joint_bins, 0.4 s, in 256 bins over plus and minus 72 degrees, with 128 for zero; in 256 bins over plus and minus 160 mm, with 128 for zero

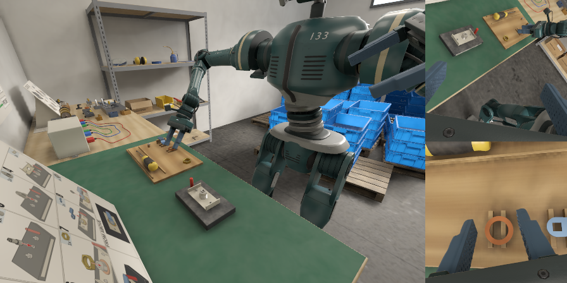R joints 23 90 -62 125 -154 32 61, 396 -360 39, 62 11 -78, 17 -99 0, 47. L joints 8 55 40 140 -61 92 13, 284 230 350, 34 -76 -55, -75 -57 34, 110. Torso joints 460. Base. Camera 716 337 388, -56 -72 -42, -78 63 -3

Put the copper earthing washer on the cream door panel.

127 127 127 127 125 128 129 110 128 128 128 128 128 128 128 255 128 128 128 128
